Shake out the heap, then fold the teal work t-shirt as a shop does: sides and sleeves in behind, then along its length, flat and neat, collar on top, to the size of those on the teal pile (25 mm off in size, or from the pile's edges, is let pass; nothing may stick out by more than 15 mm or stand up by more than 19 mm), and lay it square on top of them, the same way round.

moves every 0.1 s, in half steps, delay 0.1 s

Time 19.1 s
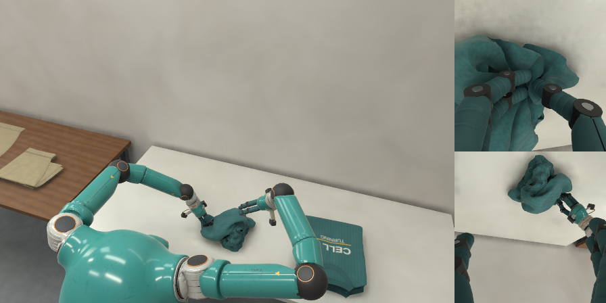C536 R538750492479582553403490477126t500425646i512574647m488574647e560708386 L485825542541591512472500596000t500510646i512494647m488491647e398733522

Lt500494500i500506500m500506500
Li500505499m500506499
Lt500497499i500504498m500502499
Lt500485493i500513494m500512495
Lt500476486i500521489m500520490
Lt500470480i500526485m500524486
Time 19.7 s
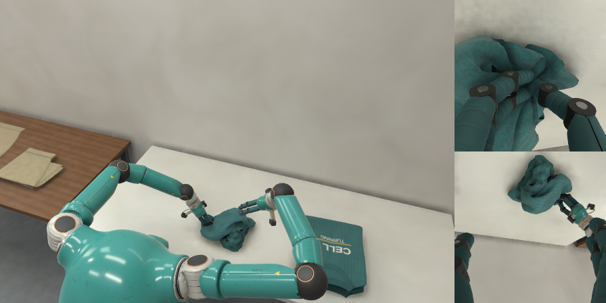C536 R538750492479582553403490477126t500425646i512574647m488574647e560708386 L485825542541591512472500596000t500507647i512496648m488495647e398733522

Lm500523487
Lt500473482i500523486
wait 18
L499484503499500498500
L495466504500500496500
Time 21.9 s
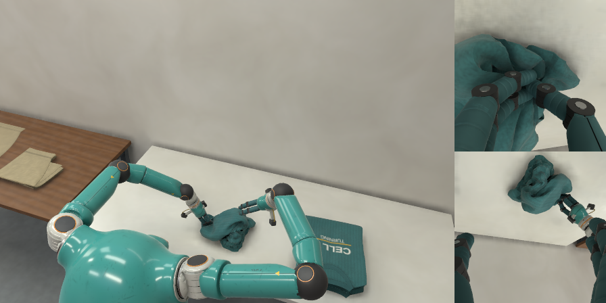C536 R538750492479582553403490477126t500425646i512574647m488574647e560708386 L485825542541591512472500596000t500504645i512499647m488497646e398733522

L492446506503500492500
L492434506504500489500
L492426506503500488500
L492426506502500488500
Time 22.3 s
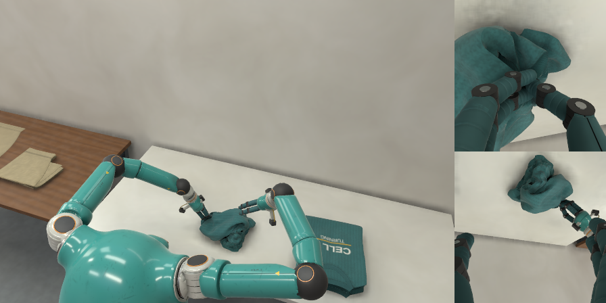C536 R538750492479582553403490477126t500425646i512574647m488574647e560708386 L483815543545588514472499596000t500504645i512499647m488497646e393726523

L490426507502500490500
L488426507502500490500
L488426507504500489500e463458494
L490426507503500488500e463460494
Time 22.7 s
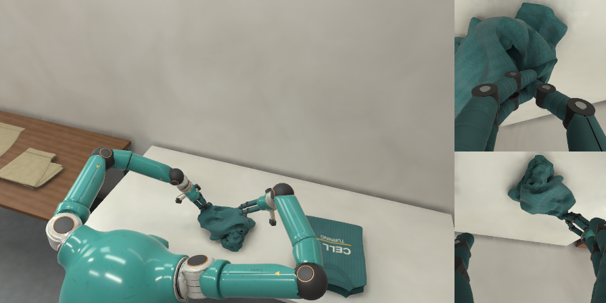C536 R538750492479582553403490477126t500425646i512574647m488574647e560708386 L481798545552584516471500596000t500504645i512499647m488497646e384717523

L490426507503502488500e460466493
L487430506503502488500
L488424507504500485500
L485430506503500486500
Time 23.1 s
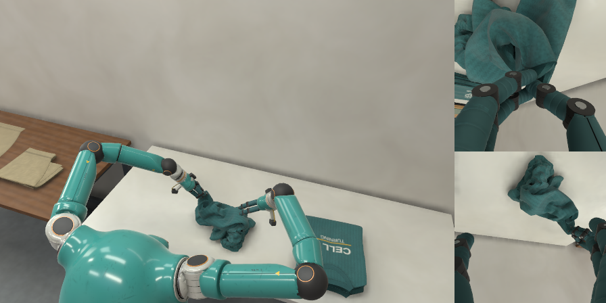C536 R538750492479582553403490477126t500425646i512574647m488574647e560708386 L479782547560578518472500596000t500504645i512499647m488498646e376709521

L488426507503500488500i500518489
L488426507503500488500t500480487i500515491
L487428506504500485500
L485430506504500485500
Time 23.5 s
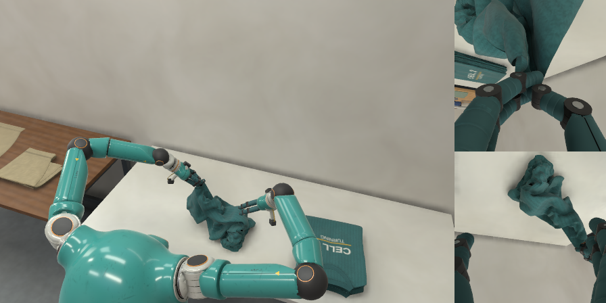C536 R538750492479582553403490477126t500425646i512574647m488574647e560708386 L476766548567571520472500596000t500498642i512506643m488500646e367705520

L487442506504500489500t500481487
L491460504501502493500
L496480502
hold
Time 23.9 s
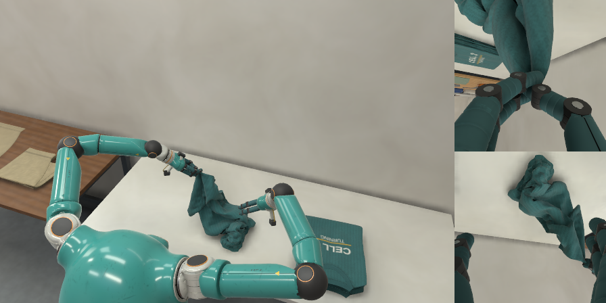C536 R538750492479582553403490477126t500425646i512574647m488574647e560708386 L474753549573565521472500596000t500497642i512506643m488500646e360703518

hold
hold
hold
hold
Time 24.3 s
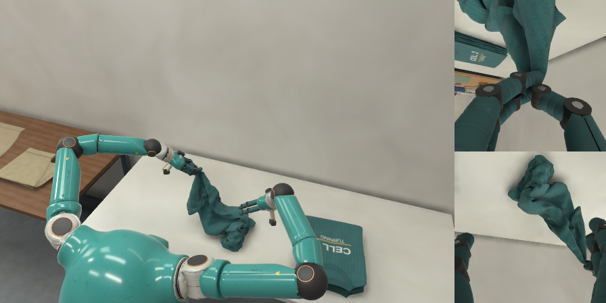C536 R538750492479582553403490477126t500425646i512574647m488574647e560708386 L474753549573564521472500596000t500497642i512506643m488500646e360703518

hold
hold
hold
hold
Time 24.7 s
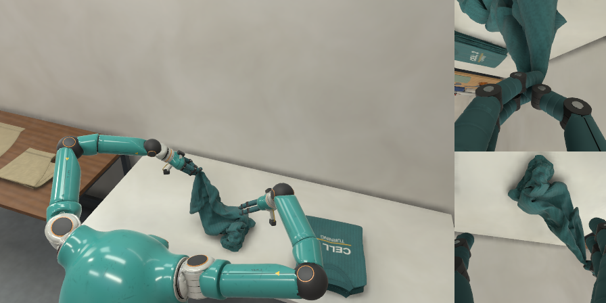C536 R538750492479582553403490477126t500425646i512574647m488574647e560708386 L474753549573564521472500596000t500497642i512506643m488500646e360703518

hold
hold
hold
hold
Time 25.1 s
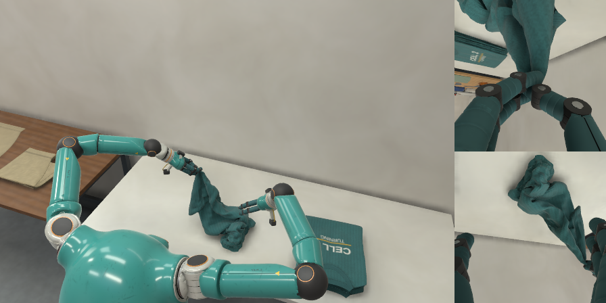C536 R538750492479582553403490477126t500425646i512574647m488574647e560708386 L474753549573564521472500596000t500497642i512506643m488500646e360703518

hold
hold
hold
hold
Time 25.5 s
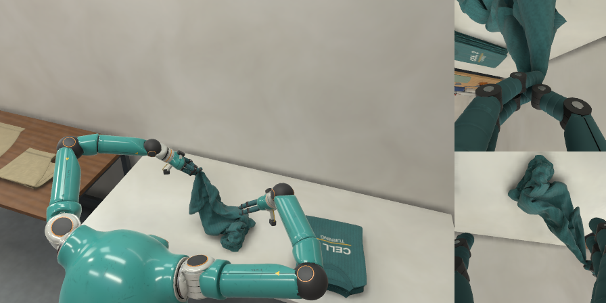C536 R538750492479582553403490477126t500425646i512574647m488574647e560708386 L474753549573564521472500596000t500497642i512506643m488500646e360703518

hold
hold
hold
hold
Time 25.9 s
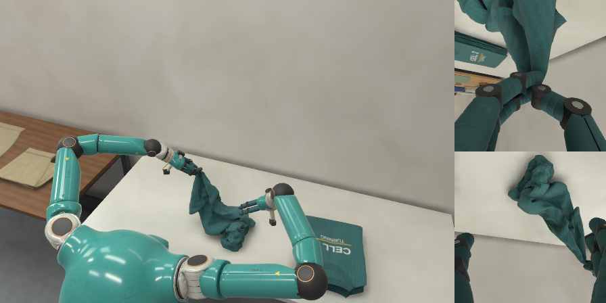C536 R538750492479582553403490477126t500425646i512574647m488574647e560708386 L474753549573564521472500596000t500497642i512506643m488500646e360703518

hold
hold
L498482501501498497500
L498462501502498495500
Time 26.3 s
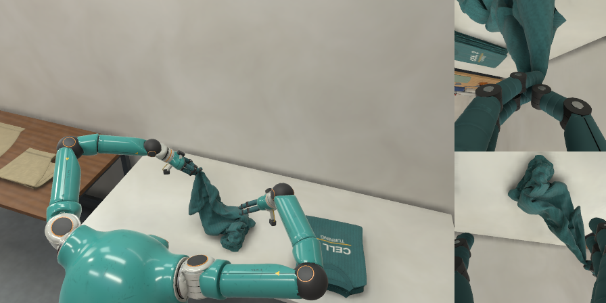C536 R538750492479582553403490477126t500425646i512574647m488574647e560708386 L474752549574564521472500596000t500497642i512506643m488500646e360703518

L496440500504500489500e484482489
L494428501503500488500e479482487
L494420501503502488500e479484487
L494416502503500488500e482486488
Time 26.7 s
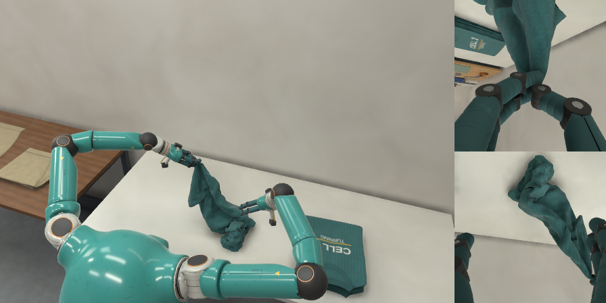C536 R538750492479582553403490477126t500425646i512574647m488574647e560708386 L473739550578558523471500596000t500497642i512506643m488499646e356700516

L495420502503500488500e484488489
L495420502503500488500
L496418500505500487500
L496422500505500487500
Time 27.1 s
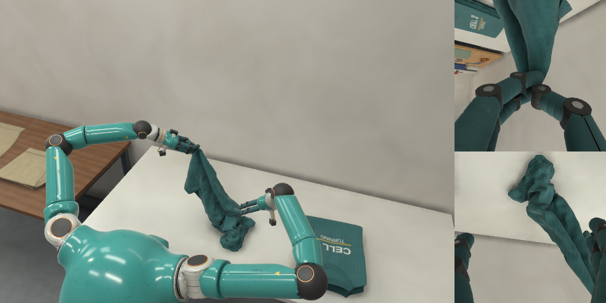C536 R538750492479582553403490477126t500425646i512574647m488574647e560708386 L472721550583550524472500596000t500497642i512506643m488499646e353697513

L495420502503500488500
L495420502503500488500
L496420500503500488500
L496418500505500487500
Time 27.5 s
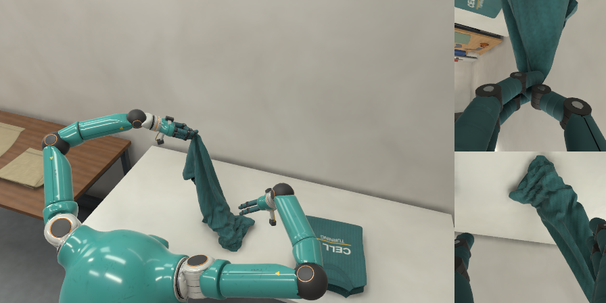C536 R538750492479582553403490477126t500425646i512574647m488574647e560708386 L471703550587542526472500596000t500497642i512506643m488499646e351694511

R500500500 L496418500504500485500
L496420502503500486500
L496420502503500488500
L496420502504500489500
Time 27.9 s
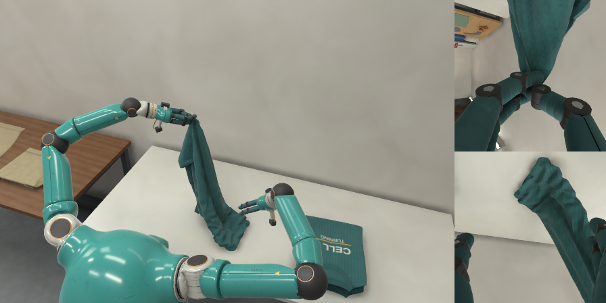C536 R538750492479582553403490477126t500425646i512574647m488574647e560708386 L470685551591532527472500596000t500497642i512506643m488499646e351692510

L497418499504500489500
L497418499504500489500
L496420502502500488500
L496420502502500488500
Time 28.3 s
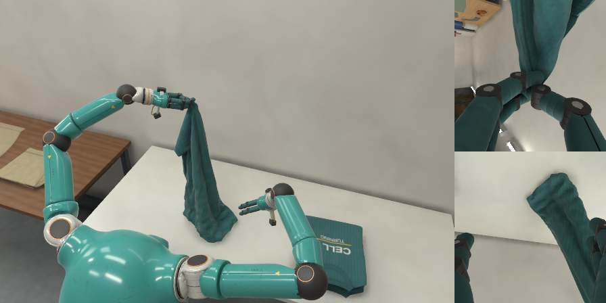C536 R538750492479582553403490477126t500425646i512574647m488574647e560708386 L470667551593524527472500596000t500497642i512506643m488499646e354689509

L496420502504500489500
L497418499504500489500
L497420499502500490500
L498420501502500490500
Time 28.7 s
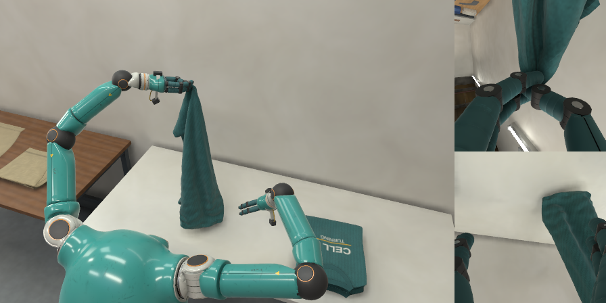C536 R538750492479582553403490477126t500425646i512574647m488574647e560708386 L469650551595517528472500596000t500497642i512506643m488499646e359685508

L496420502504500489500
L498420501504498489500
L498420501502498490500
L497416499502500488500
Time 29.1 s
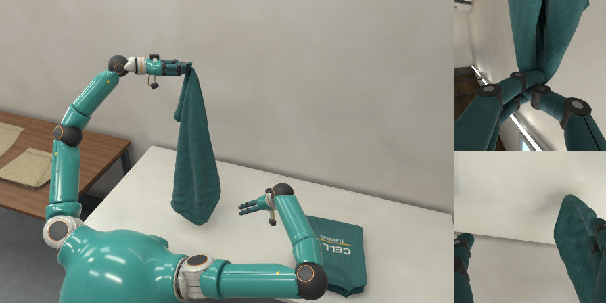C536 R538750492479582553403490477126t500425646i512574647m488574647e560708386 L468632551595510528472500596000t500497642i512506643m488499646e367680505

L498418501503500488500
L498422501504500489500
L499436503503498492500
L500456500501498493500
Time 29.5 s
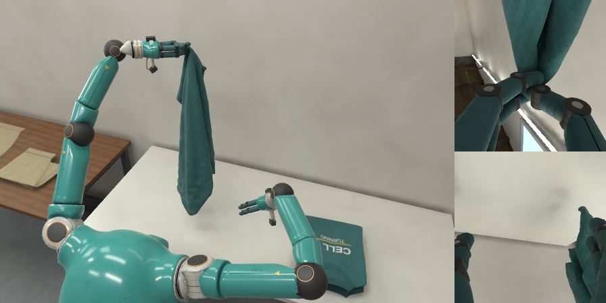C536 R538750492479582553403490477126t500425646i512574647m488574647e560708386 L468615551596502528472500596000t500497642i512506643m488499646e381673499

L500478500
L498492501
hold
Lt500484489e509496492
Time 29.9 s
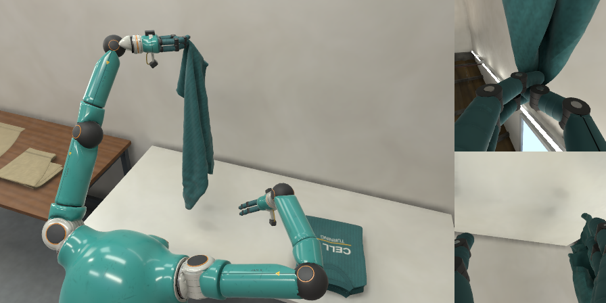C536 R538750492479582553403490477126t500425646i512574647m488574647e560708386 L468611551596500528472500596000t500495640i512507643m488499646e391669492

hold
Lt500483489m500521487
hold
hold
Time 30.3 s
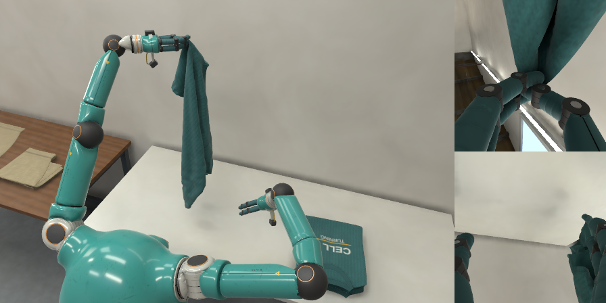C536 R538750492479582553403490477126t500425646i512574647m488574647e560708386 L468611551596500529471500596000t500494641i512507643m488499647e392669492

Lm500522487
E502486
Lt500483488 E507459
E513427
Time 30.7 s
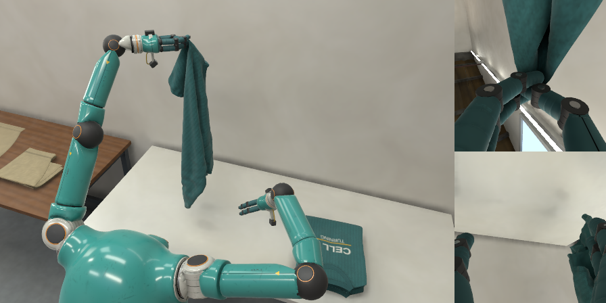C536 R538750492479582553403490477126t500425646i512574647m488574647e560708386 L468611551596500529471500596000t500494641i512506643m488498647e392669492

E518404
E519399
E516415
E509447
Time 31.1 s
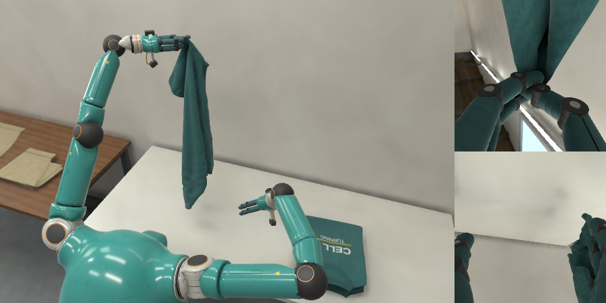C536 R538750492479582553403490477126t500425646i512574647m488574647e560708386 L468611551596500529471500596000t500494641i512506643m488498647e392669492

hold
hold
hold
hold
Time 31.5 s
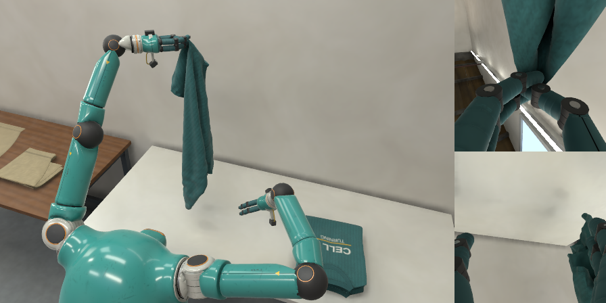C536 R538750492479582553403490477126t500425646i512574647m488574647e560708386 L468611551596500529471500596000t500494641i512506643m488498647e392669492

hold
hold
hold
hold
hold
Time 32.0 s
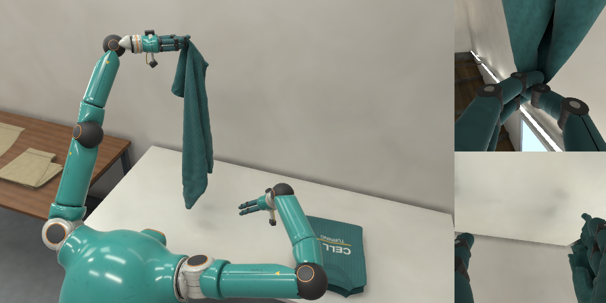C536 R538750492479582553403490477126t500425646i512574647m488574647e560708386 L468611551596500529471500596000t500494641i512506643m488498647e392669492

hold
hold
hold
hold
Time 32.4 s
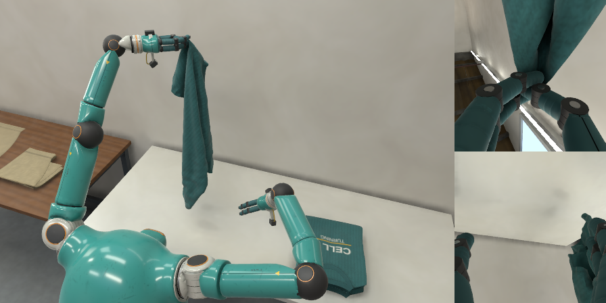C536 R538750492479582553403490477126t500425646i512574647m488574647e560708386 L468611551596500529471500596000t500494641i512506643m488498647e392669492

hold
hold
hold
hold
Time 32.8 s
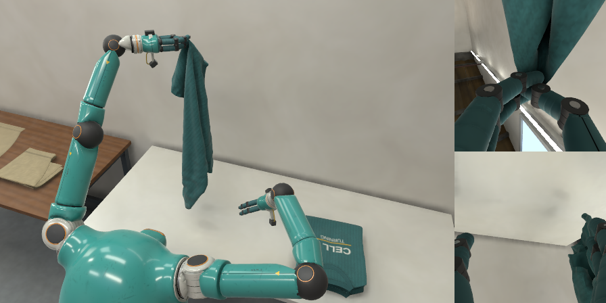C536 R538750492479582553403490477126t500425646i512574647m488574647e560708386 L468611551596500529471500596000t500494641i512506643m488498647e392669492

hold
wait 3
R504486499504496501500
R508468499507490502500
R512450498511482503500
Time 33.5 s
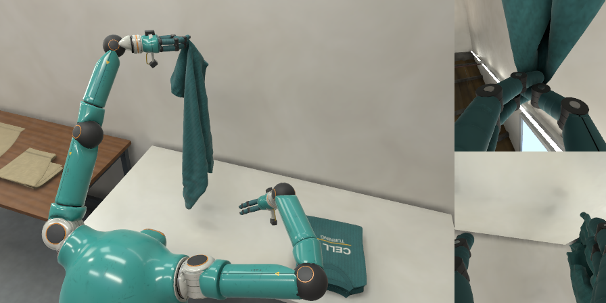C536 R539748492477581554404490475126t500425646i512574647m488574647e559708386 L468611551596500529471500596000t500494641i512506643m488498647e392669492

R516440497514478504500
R518432496514476506500
R518432496514476506500
R518432498516476505500 Le512496492
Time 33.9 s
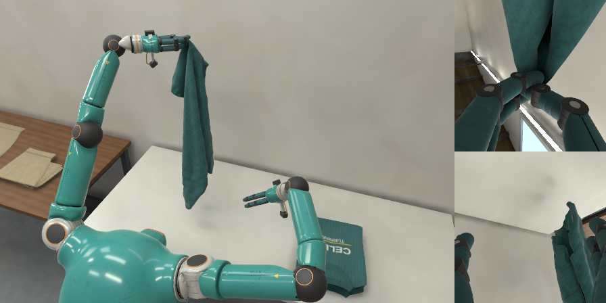C536 R542734492466575557410490459126t500425646i512574647m488574647e559707384 L468611551596500529471500596000t500494641i512506643m488498647e391669492

R518432498516476505500
R518434498514474506500
R518434498514476506500
R518432498514476506500
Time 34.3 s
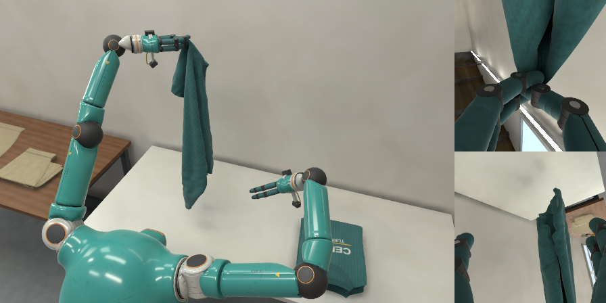C536 R546720491452566558419493441126t500425646i512574647m488574647e560708387 L468611551596500529471500596000t500494641i512506643m488498647e391669492

R518432498516476505500
R518434498516476505500
R518436498514478506500 Le512496492
R515446499512482505500
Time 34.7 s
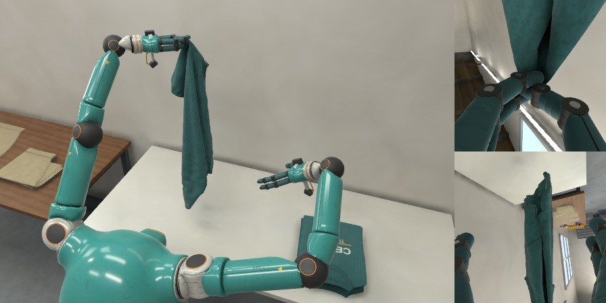C536 R550705491439557555431497427126t500425646i512574647m488574647e562709395 L468611551596500529471500596000t500494641i512506643m488498647e391669492

R510462499509486503500
R504480501
R500494500500498500500
hold
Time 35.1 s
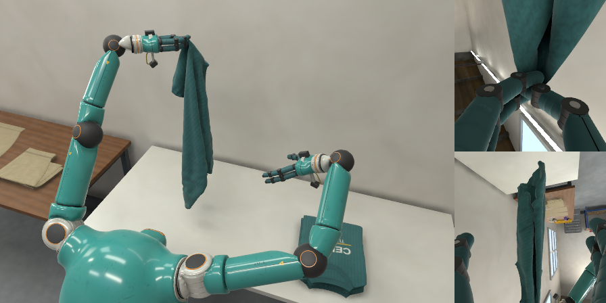C536 R551698491434553553438500422126t500425646i512574647m488574647e563709403 L468611551596500529471500596000t500494641i512506643m488498647e391669492

hold
hold
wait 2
R499502503496502506500 L499500498500502500500e512496492
R497504505490504509500 L497502497500506500500e513498494
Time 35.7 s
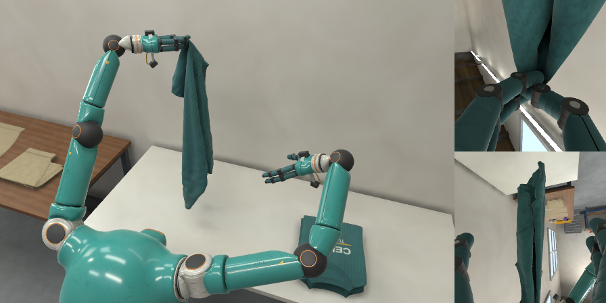C536 R551698491434553553438499422126t500425646i512574647m488574647e563709403 L468611551596500529471500596000t500494641i512506643m488498647e391669492

R494506508484508516500 L496500493500508500500e495502504
R493508511479510519500 L492504496500508500500e480508517
R491508511478510522500 L491500492501508497500e475508519
R491510511476510523500 L492506494499510498500e475510521
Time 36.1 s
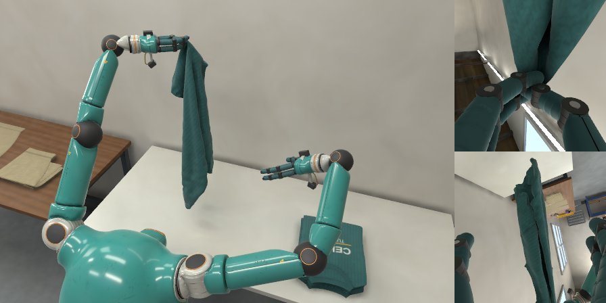C536 R550699492430551550434482427126t500425646i512574647m488574647e563710405 L467611550597499523477500597000t500494641i512506643m488498647e391669492

R493508511476512523500 L493504492501510497500
R493508511477512520500 L494504489501510497500
R491512511475510521500 L494506494499508498500t500483489
R491510511478510522500 L493502492499510498500
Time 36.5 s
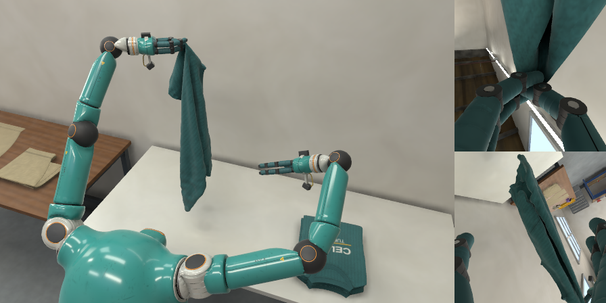C536 R548701495426548547433458438126t500425646i512574647m488574647e564710407 L465612548599497517483500599000t500494641i512506643m488498648e386672497

R491508511478510522500 L491504492502510499500
R493508511478510522500 L493506492502510499500
R493508511478510522500 L492504490499508498500t500484488
R491510511476510523500 L493504492499508498500
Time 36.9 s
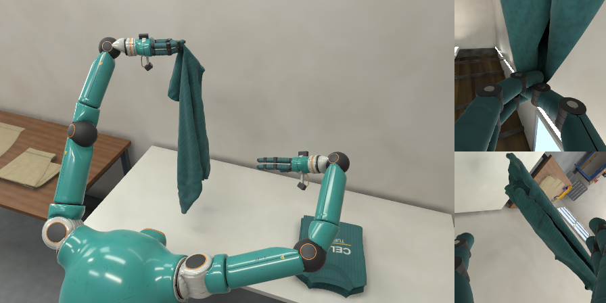C536 R546703497422543545438438452126t500425646i512574647m488574647e564712409 L464613546599496510490500600000t500493641i512506644m488497648e384673498

R491510511476512523500 L491504492499510498500
R490510509477510520500 L493504492501510497500
R492508509476508518500 L493504492501508497500
R491508511475508519500 L493504492499508498500
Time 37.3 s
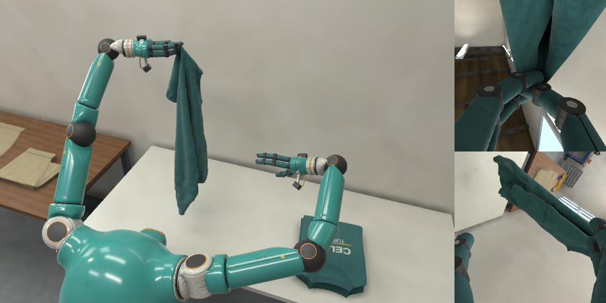C536 R544705499419539544446421469126t500425646i512574647m488574647e564713410 L462614544600495503497500600000t500493641i512506644m488497648e382675500

R491510511473506519500 L492504494499510498500
R493510511472506517500 L493504492499510498500
R493510511472506517500 L495506491499510498500
R493508511472504517500e501514523 L493504492501508497500
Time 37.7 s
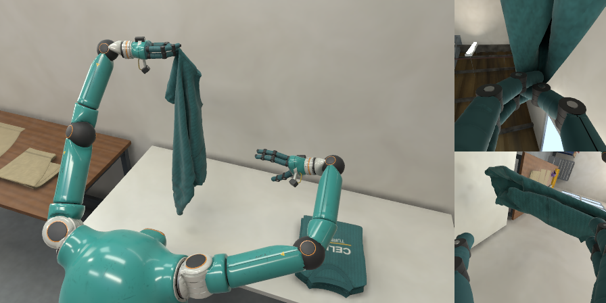C536 R542707502416536540457410490126t500425646i512574647m488574647e565714413 L461615543600493496504500600000t500493641i512506644m488497648e381676502

R493508511472504517500e503522522 L493504492501508497500
R492510513472504517500e502522520 L493504492499510496500t500484489
R491510511472504517500e502520518 L494506496499510498500
R490504509472504517500e499514517 L490498489501508497500
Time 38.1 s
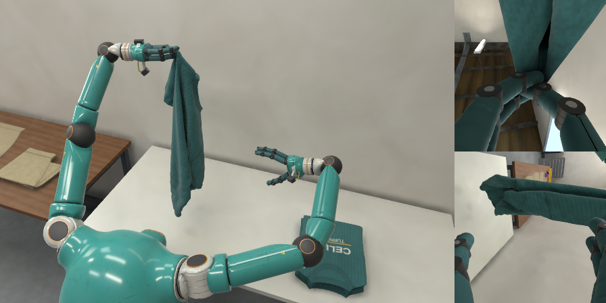C536 R540710504412532536470405511126t500425646i512574647m488574647e565718418 L459617542599491490510501599000t500493641i512506644m488497648e380679504

R492508509472506517500e501514515 L492502488499508498500
R491510511472506517500e501518515 L492508494499508496500
R494512513472506517500e502522518 L496510499499510498500
R493506511472504517500e500518513 L493500492501510497500
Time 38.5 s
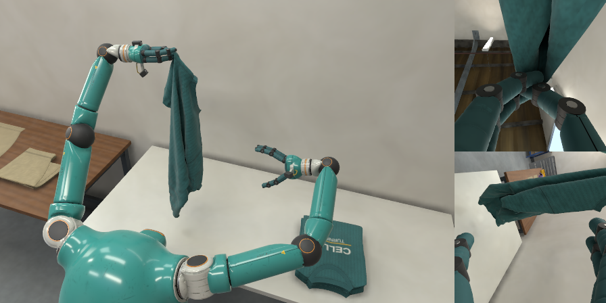C536 R538711506410527533483407532126t500425646i512574647m488574647e565721421 L458617539598490484516500599000t500493641i512506644m488497648e378680506

R492510509472504517500e500518513 L494504489499510498500
R490510509472504517500e500520513 L492508494499508498500
R490504509472504517500e500516513 L491502490499508498500
R491510511471502516500e499514515 L493504492499508498500
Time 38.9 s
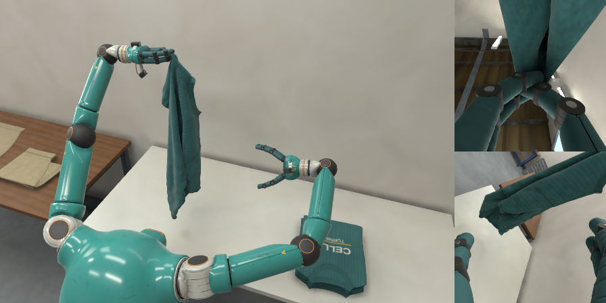C536 R537712509407522531497414551126t500425646i512574647m488574647e565725424 L456618537597488477523500597000t500493641i512506644m488497648e379681506

R493510511470500512500e497514522 L496506493499508498500
R493506511468500512500e495516525 L496504493499510498500
R492506509468500512500e494518527 L493502492499510498500
R492508509470498512500e494520527 L493504492499508498500
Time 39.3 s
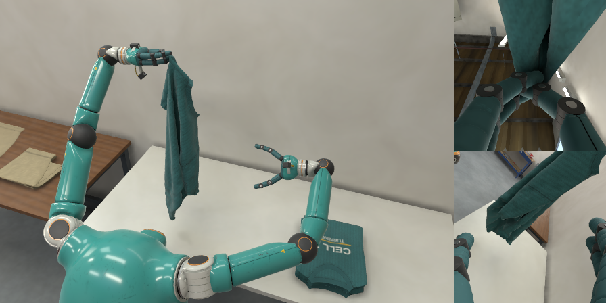C536 R535714511405519526505429570126t500425646i512574647m488574647e565729429 L455619536595487471529500596000t500493641i512506644m488497648e379683508

R492508509470498512500e493520525 L493504492499508498500
R491510511468500512500e493522525 L492508496499508498500
R492504509468500512500e492518521 L492500490499510498500
R492508509468500512500e492518521 L493504492499508498500
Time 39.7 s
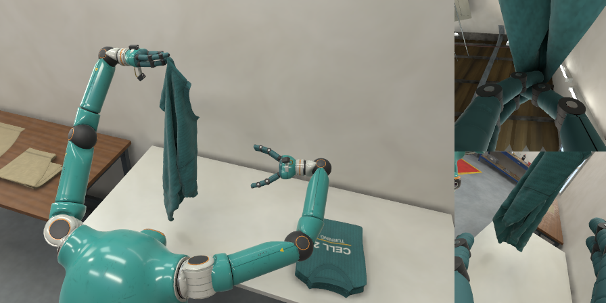C536 R533716513404515522511448585126t500425646i512574647m488574647e563733434 L453620534593485465535500594000t500493641i512506644m488497648e378684509

R492510509470500512500e492522521 L496506493499508498500
R490508509471498514500e492522520 L494504494499508498500
R490506509469498514500e492520520 L493504492499510498500
R492508509468500512500e492522520 L494506494500508500500
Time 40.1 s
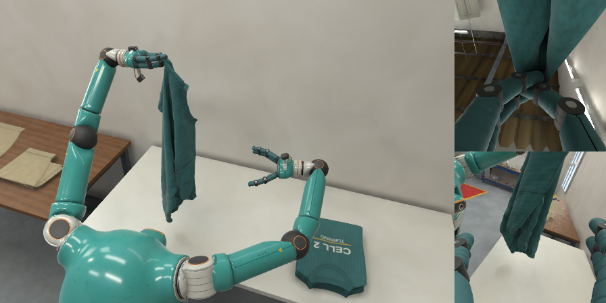C536 R531718515402510517514470594126t500425646i512574647m488574647e561737439 L452621532590484460541500591000t500493641i512506644m488497648e379685509

R492506509470500512500e493522517 L494504494500508500500
R492506509470500512500e492520515 L493502492499508498500
R494508508476500510500e494518513 L496504495499508498500
R495502504483500507500e497512509 L496500495499506498500
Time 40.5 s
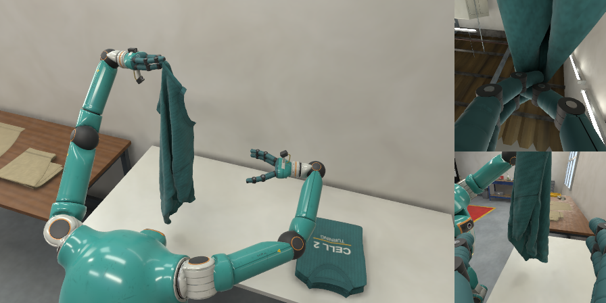C536 R529719517401505516515494599126t500425646i512574647m488574647e560742442 L450622531587483454546500589000t500493641i512506644m488497648e380686510

hold
R498500501496500501500
hold
R500500500
